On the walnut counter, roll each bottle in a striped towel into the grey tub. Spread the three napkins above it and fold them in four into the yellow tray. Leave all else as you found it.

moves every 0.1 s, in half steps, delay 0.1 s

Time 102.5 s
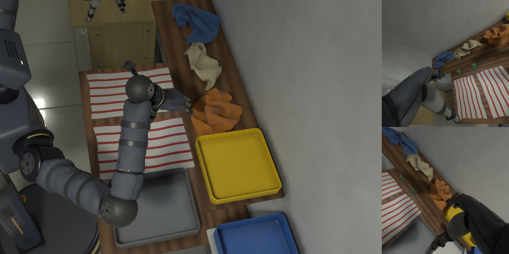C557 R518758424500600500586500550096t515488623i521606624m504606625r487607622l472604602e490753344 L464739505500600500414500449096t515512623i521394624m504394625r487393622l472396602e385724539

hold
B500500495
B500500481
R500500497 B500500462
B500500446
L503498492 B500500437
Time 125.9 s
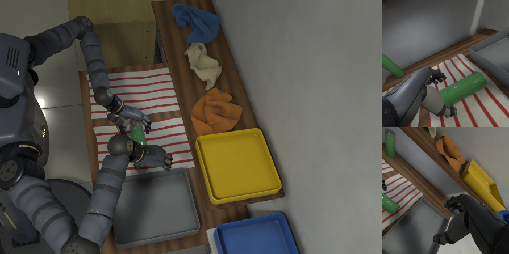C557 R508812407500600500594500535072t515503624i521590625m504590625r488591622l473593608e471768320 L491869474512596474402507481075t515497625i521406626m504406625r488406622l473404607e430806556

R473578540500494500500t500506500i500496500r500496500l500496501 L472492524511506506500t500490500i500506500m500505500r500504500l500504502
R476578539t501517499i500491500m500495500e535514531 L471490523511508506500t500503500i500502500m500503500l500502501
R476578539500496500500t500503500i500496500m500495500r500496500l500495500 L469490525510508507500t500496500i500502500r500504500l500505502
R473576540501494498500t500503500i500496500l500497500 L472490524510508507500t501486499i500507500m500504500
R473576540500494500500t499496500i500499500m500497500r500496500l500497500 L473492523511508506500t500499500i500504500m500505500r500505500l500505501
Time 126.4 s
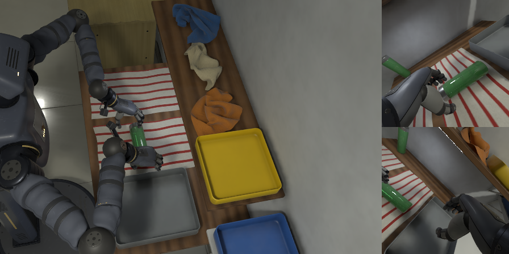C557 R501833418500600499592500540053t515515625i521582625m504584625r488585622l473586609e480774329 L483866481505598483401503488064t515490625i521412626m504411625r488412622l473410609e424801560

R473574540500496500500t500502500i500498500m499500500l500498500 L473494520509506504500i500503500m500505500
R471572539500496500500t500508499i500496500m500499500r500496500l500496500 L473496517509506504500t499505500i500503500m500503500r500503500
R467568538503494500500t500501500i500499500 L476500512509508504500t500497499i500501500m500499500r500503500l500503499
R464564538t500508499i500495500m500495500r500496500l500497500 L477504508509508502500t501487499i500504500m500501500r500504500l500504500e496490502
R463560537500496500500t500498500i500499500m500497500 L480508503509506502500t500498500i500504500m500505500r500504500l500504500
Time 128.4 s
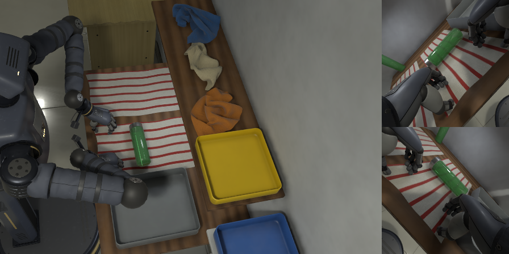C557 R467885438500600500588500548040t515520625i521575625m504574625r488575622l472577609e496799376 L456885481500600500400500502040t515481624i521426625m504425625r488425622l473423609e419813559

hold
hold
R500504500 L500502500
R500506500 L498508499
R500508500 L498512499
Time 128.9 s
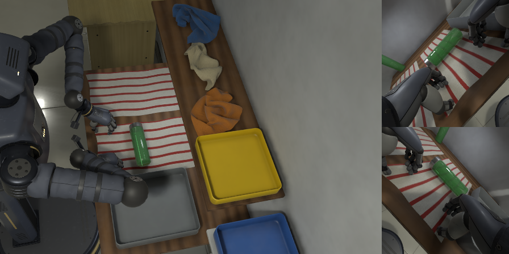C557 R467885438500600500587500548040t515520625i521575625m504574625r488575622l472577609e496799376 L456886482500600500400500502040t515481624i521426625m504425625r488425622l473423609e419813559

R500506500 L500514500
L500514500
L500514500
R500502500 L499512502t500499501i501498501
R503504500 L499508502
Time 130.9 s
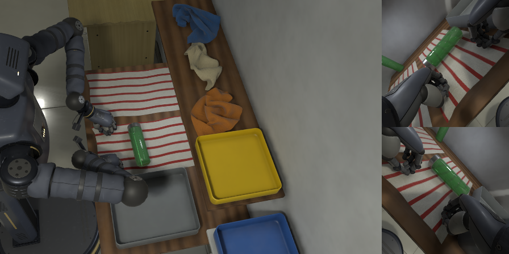C557 R468888438500600500587500549007t516540621i521561623m504563623r488566622l472568609e496800377 L458888481501600500400501502000t517451617i521441622m504437623r488435622l473433609e419814558

R506504502t500501501i500502501m500501501l500495500 L506506502t498517506i500494503m500499503r500499500l499500500
R506506502t501511498i500497500m500499500 L506508502t499508502i500497502m500501502r500501500l500501500
R508506503t502520493i500490498m500496499r500498500 L506508502t500502501i500496501m500497501r500502500l500502500
R508504503t504528486i499485495m500493497r500498500l500499500 L506510502t501490498i500501500m500499500r500504500l500503500
Rt503520490m500494498r500497500l500498500 L506510502t502481493i500506498m500501499
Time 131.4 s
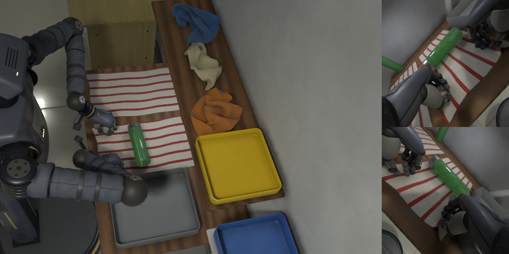C557 R469888439500600500587500548000t516547619i521559623m504561623r488562622l472564609e496799377 L459888481500600499400500502009t516463623i521441624m504438624r488438622l473436609e420814558

R504502501t503516492i500488496m500495499l500498500 L508508503t503472487i500512496m500505498
R506504502i500487495m500496499l500498500 L506506502t503478488i500511496m500505499r500501500l500502500
R506504502t503514493i500486495m500495499r500498500l500497500 Lm500504499r500501500
R502500501t503514492i499486495m501494498r500497500 L502500501t500513506i500496503m500497503r500503500l500503500
Rt503514492l500498500 Lt500513506i499497503m500500503
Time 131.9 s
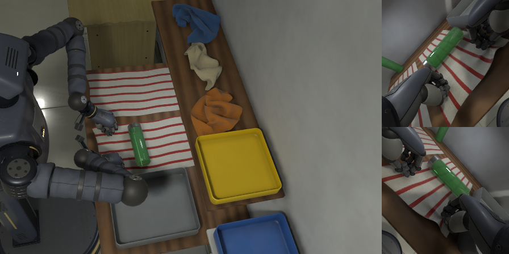C557 R470888439500600500587500548000t516554617i522558624m504557623r488558622l472560609e497799377 L460888481500600500400500502000t515450619i522443623m504443622r488441622l473439609e420814558

R500502500t503514492i498485494m501494498r500498500l501498500 Li499500502l500502500
Rt503515492 L500504500t500498499i500499500m500499500r500503500l500503500
Rr500499500 Lt502482493i500507497m500503498r500503500l500503500
Rm500494497l500499500 Lt504471486i499513494m500506497l500503500
Rt503511495i499486495m500495498r500499500 Lt503478490i499511496m500505498
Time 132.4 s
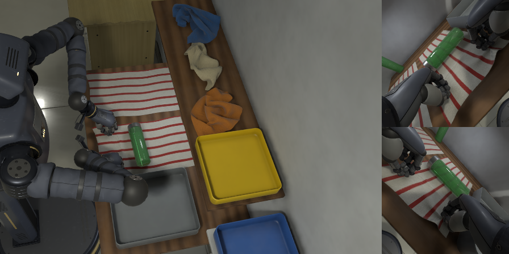C557 R470888439500600500587500548000t516555617i521558624m504557624r488556622l473558609e497799377 L460887481500600500400500502000t515455622i521445624m504443624r488445622l473443609e420814558

Rt502507497i499488496 Lt500509503i500497501m500497502r500501500
Rt503514492i499484494m500493497r500499500l500499500 Lt501505504i500501501m500501502r500505500l500505500
R500502500t504516490i499483493m500492497r500499500 Ll500505500
Rt504517490i498483493l500499500 L500502500t501498501i500502501m500504501r500505500l500506500
R500500500r500499500l500499500 L499504502t501497500i500504500m500505500r500504500
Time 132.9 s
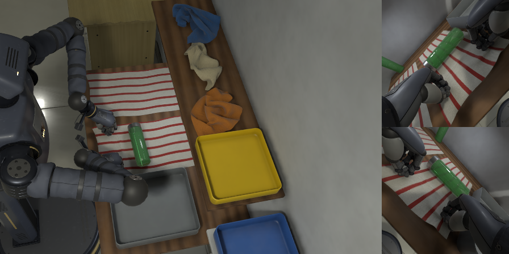C557 R470887439500600500587500548000t515555618i523557625m503553623r488554622l473556609e497799377 L460887481500600500400500502000t514455625i521445625m504445625r488450622l473449610e420814558

Ri498483493l500499500 Li500505500m500505500
Rt500488507i500498501m501499502r500496500l500496500 Li500506500m500506500
Rt500489507i500497501m501498502r500495500l500495500 Li500507498m500506499
R500502500t500491505i499495500m500497501r500495500l500495500 Lt502486495i500508497m500504498
Rt500496503i499492499m500495500r500496500 Lt504471488i499514494m501506496
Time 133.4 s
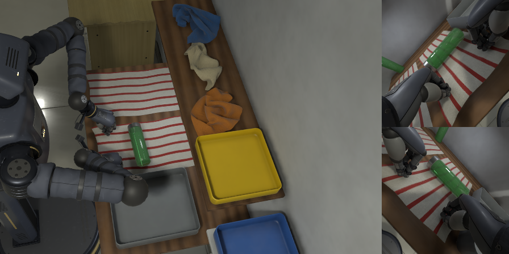C557 R470887439500600500587500549000t515551622i522558626m504552626r488550622l472551609e497798377 L460887481501600500400501502000t514458626i521450626m504451626r488453622l473451610e420814558

R500500500i499491499m500495500 L502500501500500500500t506460479i498519490m501509494
Ri500490498 Lt506460479m501510495
R502502501t501505499i499490497m501496498l500499500
Rt503520492i498483494m501493496 Li497521490
Rt504532483i497477490m501490494 Lm499511494
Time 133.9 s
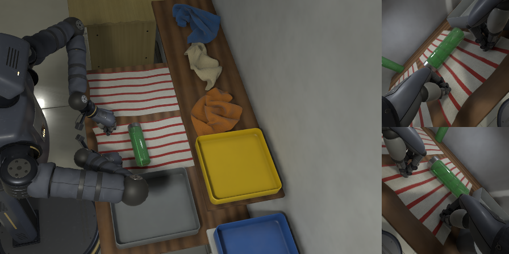C557 R470887440500600500587500548000t515549624i522555627m504548626r488547622l472549609e497798377 L460887481501600500400501502000t514451624i521448626m506450626r488454622l473451610e420814558

Rt505534480i497475488m501489493
Rt506532481
Lt507469482
hold
hold
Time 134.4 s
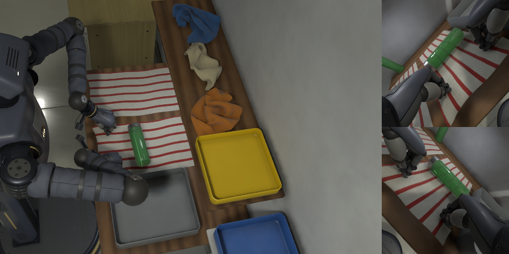C557 R470887440500600500587500549000t515554622i522556627m505548626r488547622l472549609e497798377 L460887481501600500400501502000t513447623i522450626m502451625r488454622l473451610e420814558

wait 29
R500500500t505528484i497477490l500501500 L500498500t507470483i497520490r500499500l500499500
R500498500t503518490i497480492m500492495r500502500l500502500 L500496500t505480489i497514493m503507496r500498500l500498500
R500494500t501494500i499496497m499507501r499510500l499510501 L500494500t503504499i499500498m502497498r499487502l499491500
R500492500t499488502i496498499m499503499r500505500l500505500 L500492500t503509502i501499500m502499500r500495500l499495500
R500492500t499480503i496506500m499508501r500510500l500508500 Lt505517502i501491501m501493500r500491499l499489500
R498496499501500498500t500486503i498501499m500505500r500502500l501502499 L497496500t502514502i501494501m500496500r500498499l500496500
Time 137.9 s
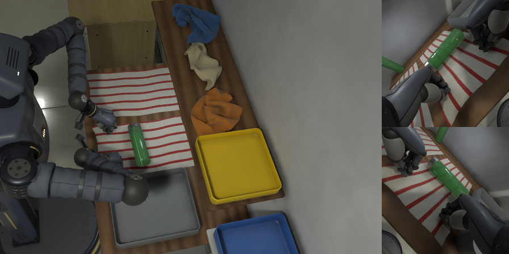C557 R470886440500600500587500548000t515552621i524555626m504551625r487553622l472555610e497798377 L460886481500600500400501502000t512449621i521449625m503447625r487445623l472445609e420813558

R498498499t500480503i500508500m500515502r500508500l500509500 L497498500500500497500t502522502i501487501m500488501r500490500l502493500
R498500499501500498500t500495501i499502500m500504500r500502500l500503500 L497498500t501508501i501496501m500496501r500498500l501498500
Rt500490500i499509500m500509500r500509500l500508500e500494510 L496500499t500511500i500491500m501490500r500491500l500491500
R498500499501500498500t500497500i499502499m500501499r500503500l501503500e501486518 L494500501501500498500t500504500i500497499m501496499r500496500l499495500
Rt500490500i500510500m500509500r500509500l500509500e501478528 Lt500511500i500489499m500490499r500490500l500491500
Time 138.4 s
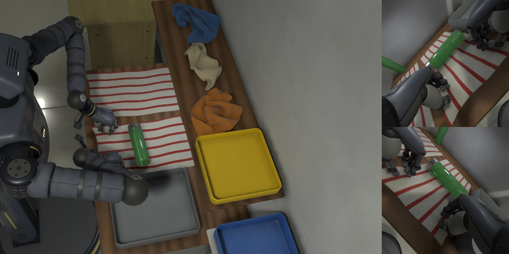C557 R470885439501600501587498548017t515531625i521563626m504563626r488563622l472565609e497796379 L459885481502600500400502502020t514471624i521436626m504435626r487436622l473434610e419813559

R498500499500500497500t500498500i500502500m500502500r500503500l500503500e502478531 L496502499500500497500t501503501i500497500m500498500r500497500l500497500
R498500499501500496500t500491500i500509500m500509500r500510500l500510500e501480533 L496502499500500497500t501508501i499492500m500492500r500491500l500491500
Rt500498500i500502500m500502500r500502500l500503500e500480530 L494500501500500497500t501504500i499497500m500496500r500496500l500495500
R498500499501500498500t500490500i500509500m500509500r500509500l500509500e497482530 Lt500507500i500493500m500493500r500492500l500492499
Rt500497500i500502500m500502500r500502500l500502500e497478530 L497500500t500502500i500498500m500498500r500498500l500498499
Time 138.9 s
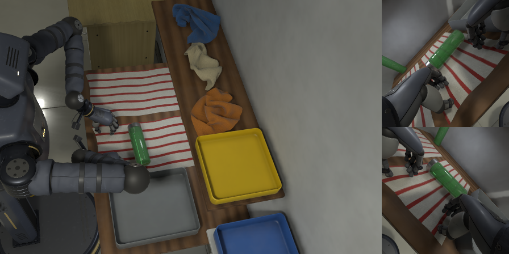C557 R470885439504600502587496549033t515523625i521571626m504571626r487572622l472574610e497791387 L458885481504600500400504502039t515480624i521426626m504426625r487426622l473424610e418814559

R498500499501500498500t500493500i500507500m500507500r500507500l500507500e498482526 L497500500501500498500t500505500i500495500m500495500r500495500l500495500
R500500500e497492518 Lm500497500
Re498496509
hold
hold
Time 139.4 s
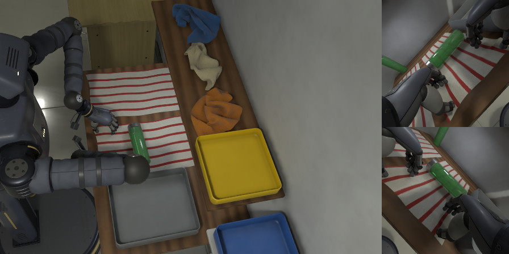C557 R469886439504600503587495548048t515515625i521579626m504579626r487579622l472582610e497788390 L458886482505600500400505502049t515485624i521421626m504421625r487420622l473418609e418815559

hold
L498502499
R500506500 L498508499
R500510500 L500514500
R500510500 L501518498
R500508500 L502522501
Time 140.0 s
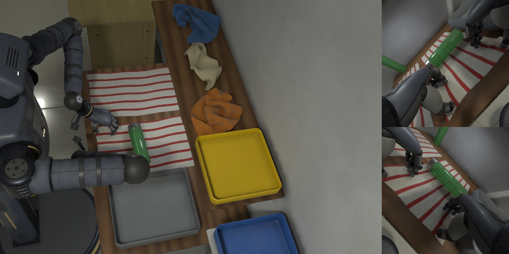C557 R469887439504600503587495548049t515515625i521579626m504579626r487580622l472582610e497789391 L458887481505600500400505502050t515486624i521421626m504421625r487420622l473418609e418815559

L500520503
Rt501499500 L501516506t503499501
Rt501498500 L501512506t504500501
R502506501t501498500 L501510506
Rt501498500 Lt504500501
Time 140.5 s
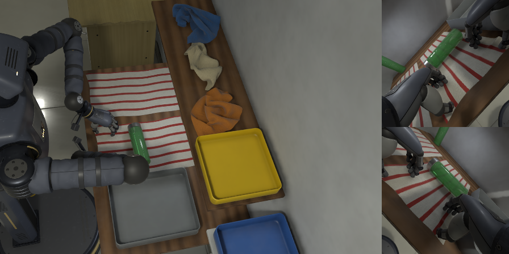C557 R469887439504600503587495548049t514515624i521579626m504579626r487580622l472582610e496789391 L458887481504600500400504503050t513486624i521421626m504421625r487420622l473418609e418815558

L500510503t504500501
L500508503
Lt504500501
Rt502498501 Lt504500501
Lt504500501
hold
Rt502499500m500499499r500497500l500498500 Lt503500500r500503500l500503500
Rt501504499i500497499m500498499r500493500l500493500 L499510502t502495500i500503500m500502500r500507500l500507500
R498506499t501510499i500494499m500497499 Lt502488498i500506499m500503499
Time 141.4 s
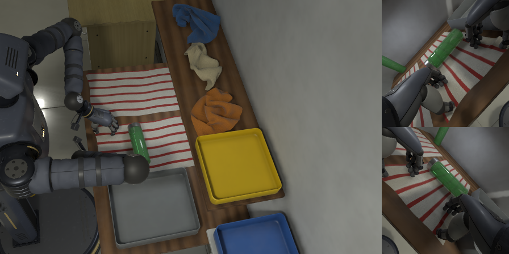C557 R469887439504600502587495549048t514515624i521578625m504578625r487576622l472579610e496789391 L458887481504600500400504503049t514485625i521421626m504421625r487423622l473421609e418815559

R497504498t502520497i500490499m500494499 L496510502t502478496i500511499m500506499
R498504499t502522496i500490499m500494499r500498500l501498500 Lt503475495i500512498m500507499r500503500l500503500
R498504499t502523494i500487498m500491499r500496500l501496500 L500506503t503479495i500512498m501508499r500504500l500504500
R498504499t501511497i500492498r500494500l500493500 L499506502500500497500t501492498m500507499r500506500l500507500
R497502498498502499500t499483505i500506502m500501502r500501500l500500499 L494506501t499505502i500501500m500504500r500507500l500507500
